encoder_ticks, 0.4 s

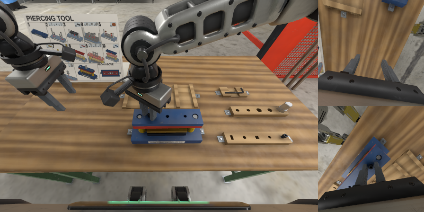R joints 111 9 -104 110 -73 73 -48, 317 30 988, -1 1 -100, 58 82 0, 20. L joints 115 71 -108 122 -80 90 -40, 359 290 1013, 0 0 -100, -100 0 0, 62. Torso joints 419. Base. Head 0 52. Camera 115 0 1285, 62 0 -79, 0 -100 0
3308,2150,864,3302,1213,2879,1497,20,3355,2855,818,3435,1133,3077,1591,62,419,0,0,2048,2049,2640

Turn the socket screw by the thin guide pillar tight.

3263,2154,904,3294,1185,2933,944,20,3355,2855,818,3435,1133,3077,1591,62,419,0,0,2048,2049,2639
